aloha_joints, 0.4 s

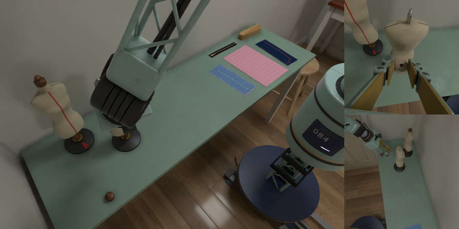R joints 22 44 104 -56 41 -52, 697 -473 290, -13 -54 -83, -97 24 -1, 35. Torso joints 221. Camera 838 -38 858, -39 -47 -80, -77 64 0
[0.389, 0.762, 1.823, -0.978, 0.719, -0.900, 0.20, 0.221]

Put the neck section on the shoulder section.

[0.405, 0.660, 1.769, -0.855, 0.825, -1.078, 0.14, 0.221]
